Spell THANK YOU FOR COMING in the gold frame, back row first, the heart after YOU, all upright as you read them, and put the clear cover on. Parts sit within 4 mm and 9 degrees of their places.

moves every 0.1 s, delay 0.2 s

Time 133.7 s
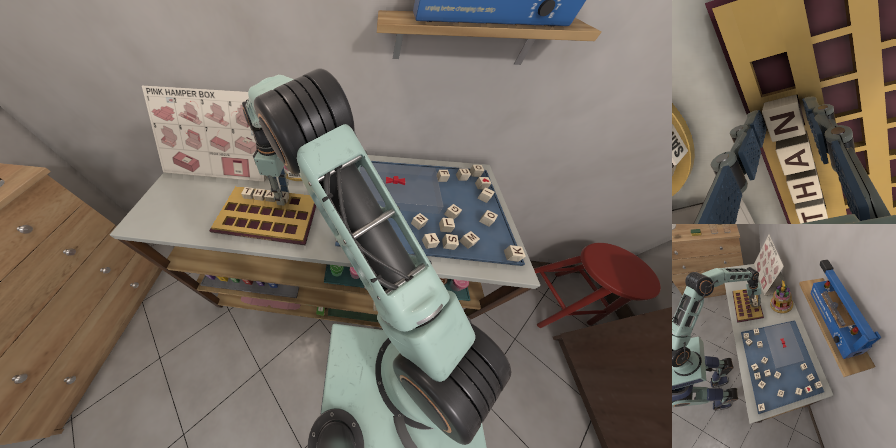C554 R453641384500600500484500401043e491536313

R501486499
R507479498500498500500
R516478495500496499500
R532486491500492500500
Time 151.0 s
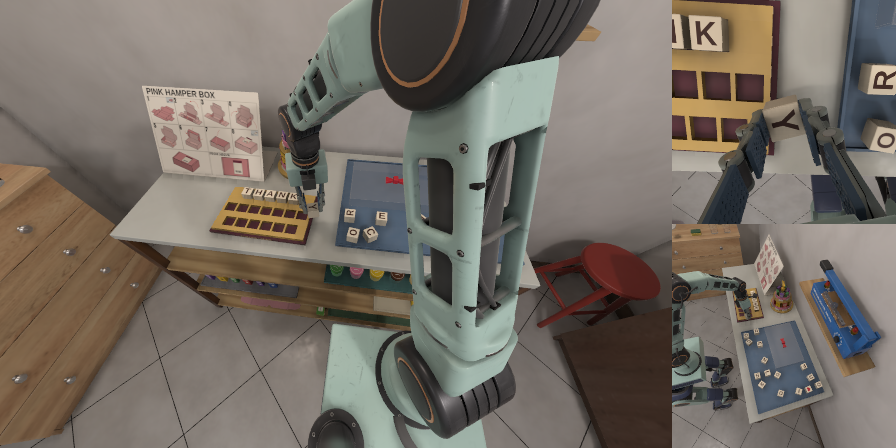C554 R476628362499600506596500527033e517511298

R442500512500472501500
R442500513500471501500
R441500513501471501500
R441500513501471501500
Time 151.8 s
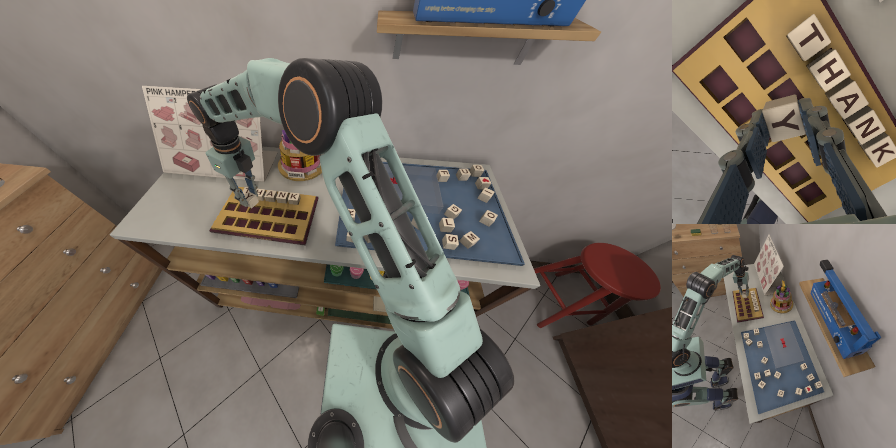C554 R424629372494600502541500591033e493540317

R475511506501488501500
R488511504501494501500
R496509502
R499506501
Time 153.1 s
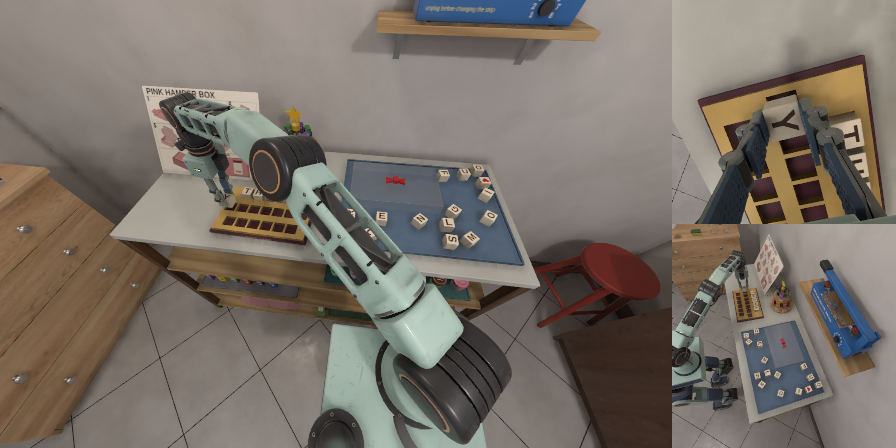C554 R409635375493600501516500599033e482558319

R500505500
R500505500
R501505500
R501505500
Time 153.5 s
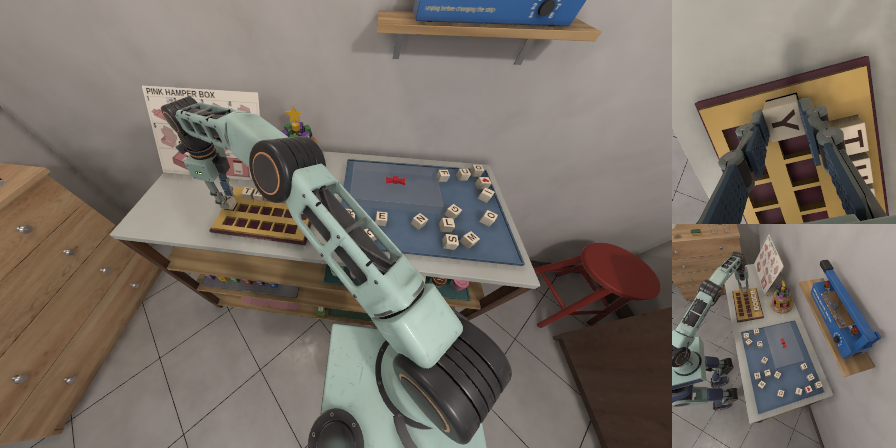C554 R409637375493600501516500599033e482559319

R500504500
R499505500
R499504500
R500502500
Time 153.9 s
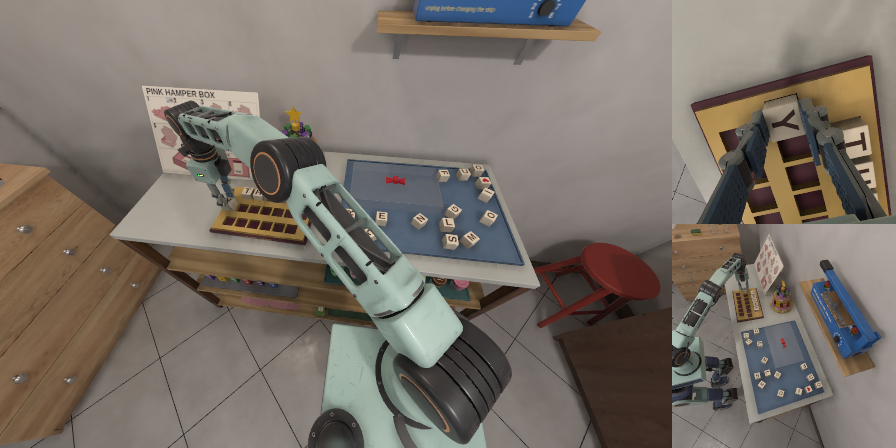C554 R409639375493600501516500599033e482559320

hold
hold
R500500500
R500500500500500500510
hold
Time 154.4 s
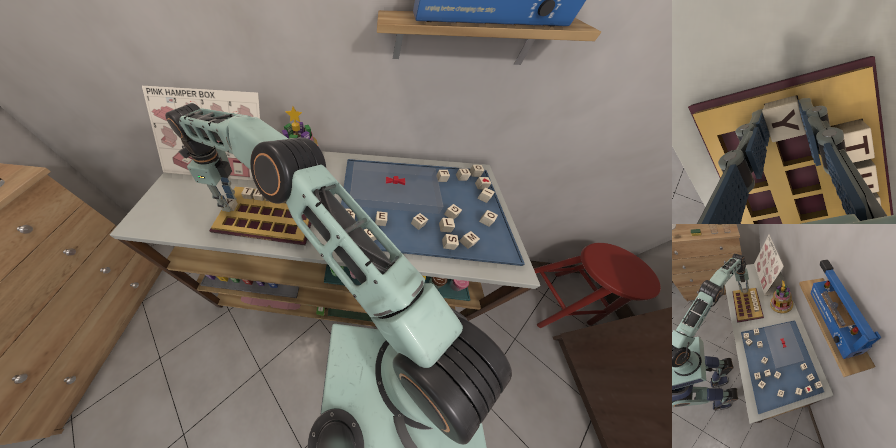C554 R409640375493600501516500599033e482559320

hold
hold
R500499500
R500495500
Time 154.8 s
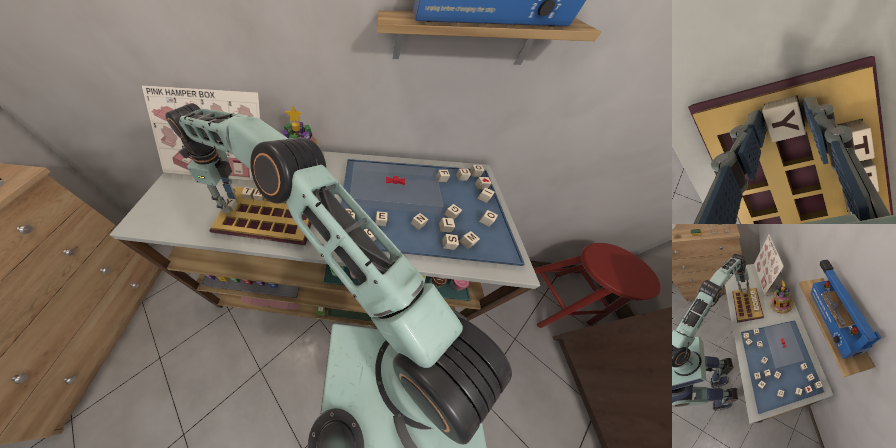C554 R409640375493600501516500599043e482559320

R501488500
R505476501
R513468503
R529471505500499500500
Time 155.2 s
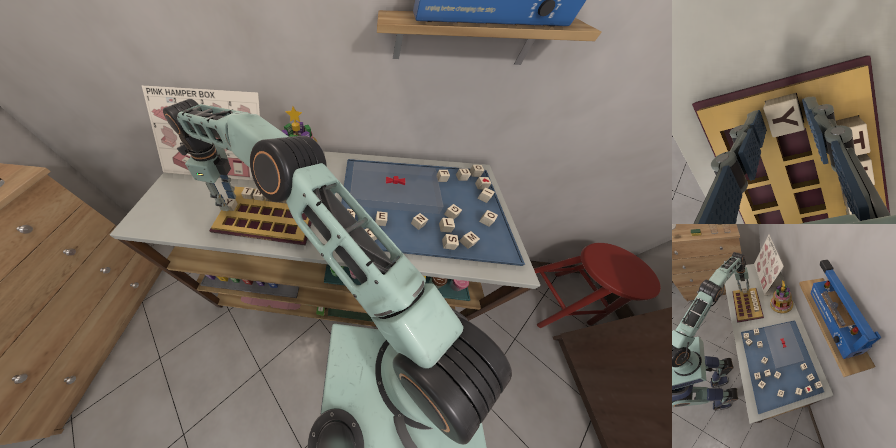C554 R410635375493600501516500599043e483557319

R543482508
R554491511499499499500
R558498511499498499500
R559500511
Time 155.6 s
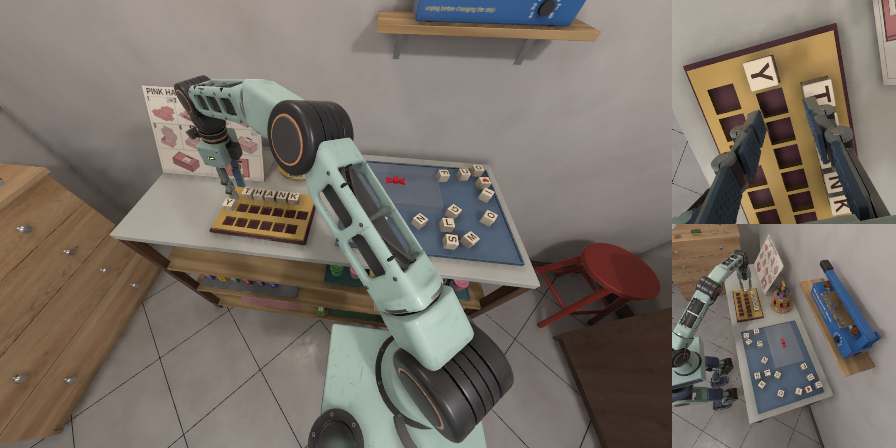C554 R424626378493600502515500599043e492545320

R560500511500499499500
R560500511500499498500
R560500511499499498500
R560499512499499499500
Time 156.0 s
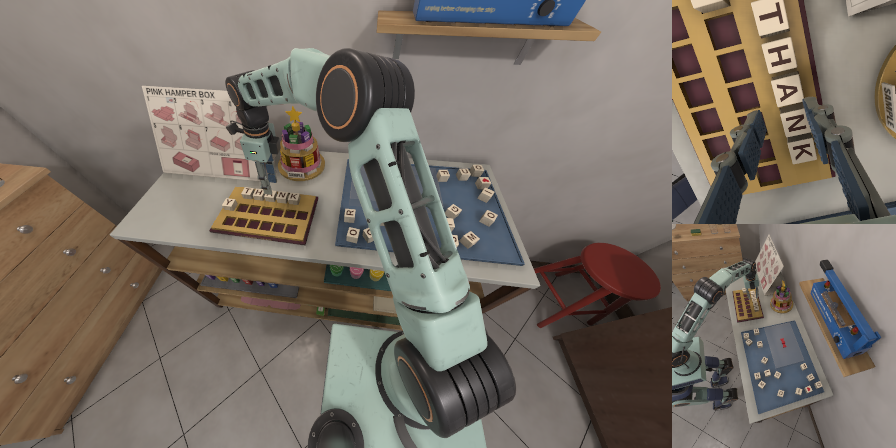C554 R449626383494600501513500599043e509533320

R560500512499498499500
R560500512
R560500511500499499500
R561500511500499499500
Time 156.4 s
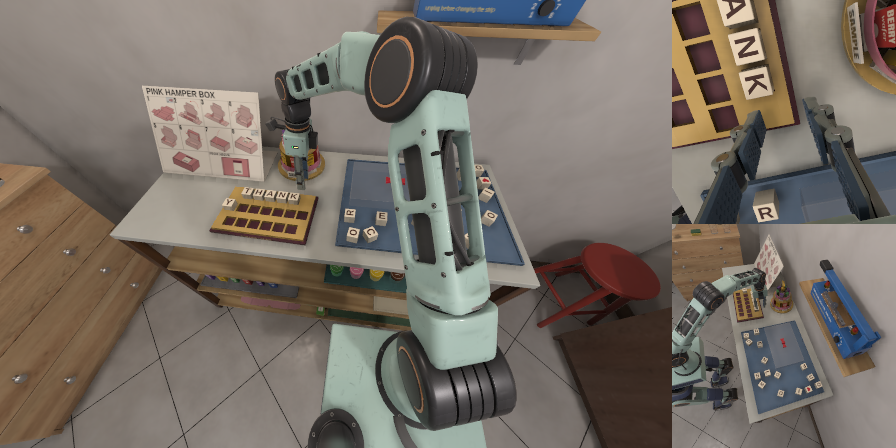C554 R479626389495600500510500599043e526526319

R560500512500498499500
R559500512
R560500512500499498500
R560500512500499498500
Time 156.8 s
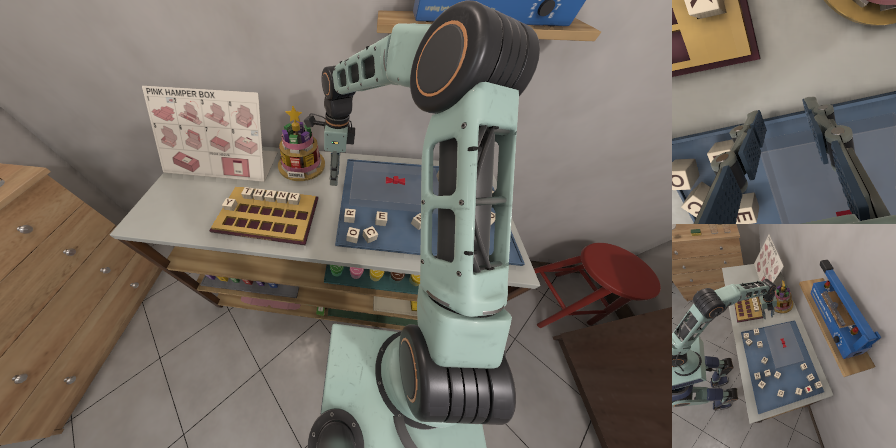C554 R502626394496600500508500600043e536524318

R559501512500499499500
R559500511500499499500
R560500511500499499500
R559500512500498499500
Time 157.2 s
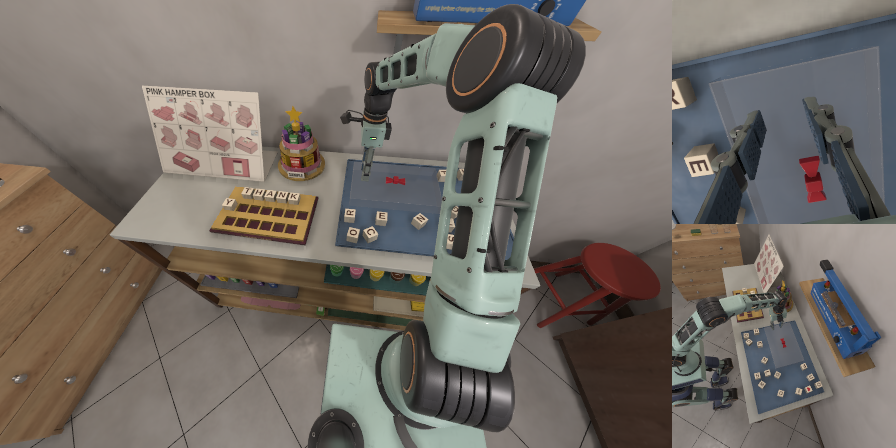C554 R531626400497600500507500600043e549525318

R561500512
R560500511500499499500
R560500512500499499500
R559501512500499499500
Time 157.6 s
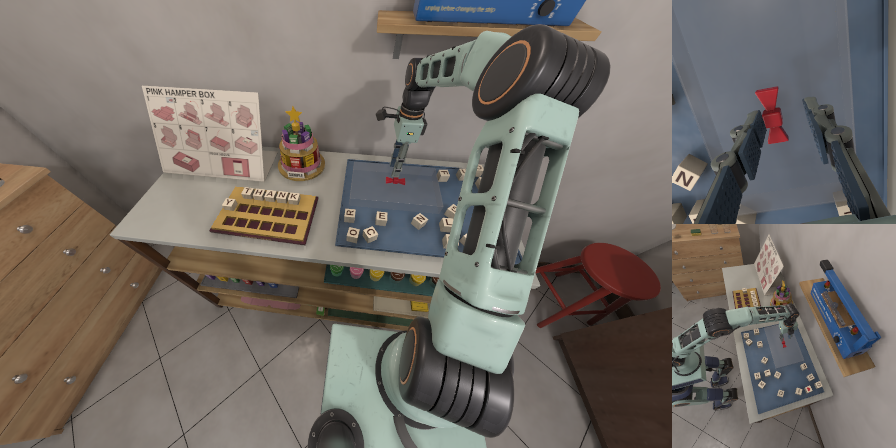C554 R557626405498600500504500600043e560530321

R560501512500499499500
R561501512
R558503512501499498500
R552510510
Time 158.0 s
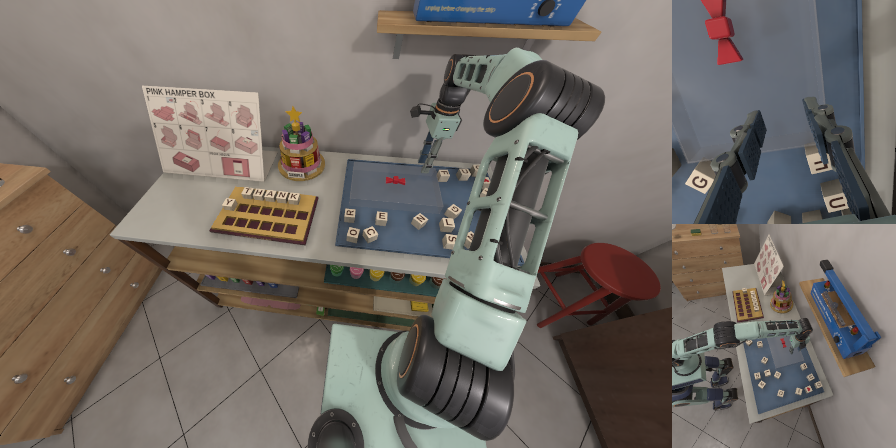C554 R583626410498600500503500600043e569541325

R544517508500499499500
R529517506
R515512504
R505505502
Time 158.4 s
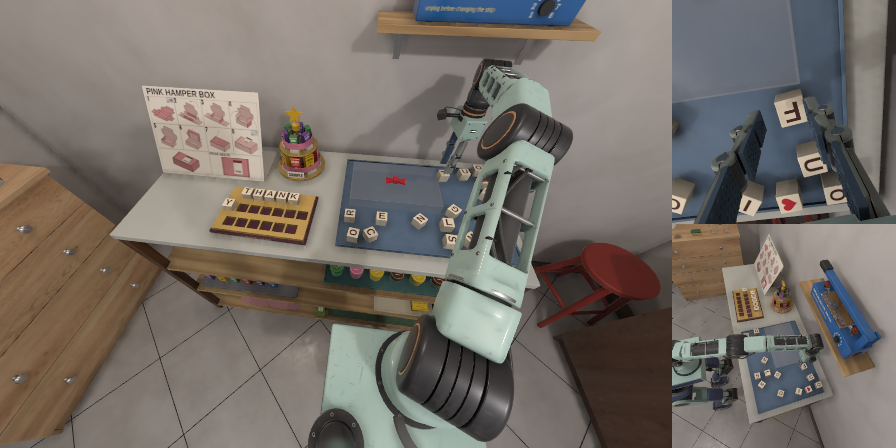C554 R602632413499600499501501600043e575557330

hold
hold
hold
hold
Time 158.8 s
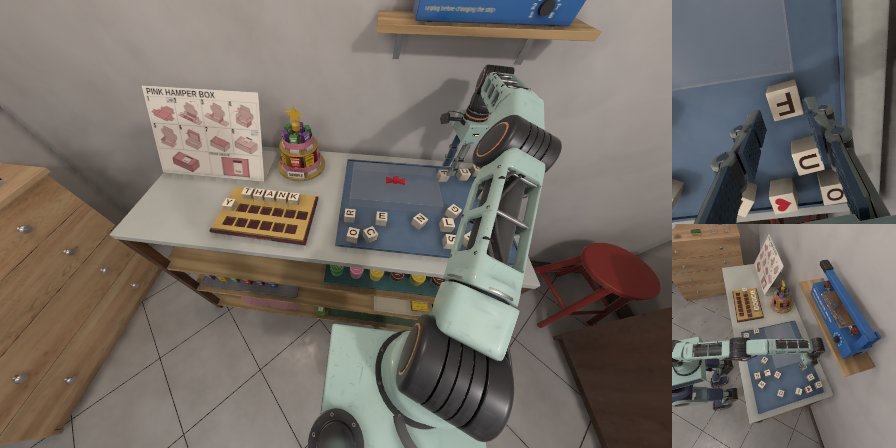C554 R604633414500600500501500600043e576559331

R496502501500499500500
R494504502
R495507502
R498510501
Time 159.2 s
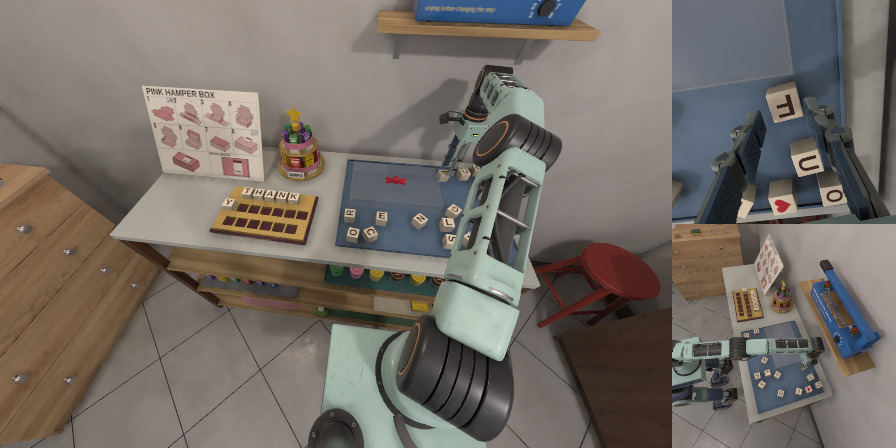C554 R603634414500600500500500600043e576558331

R500512500
R501512500
R501510500
R500507500
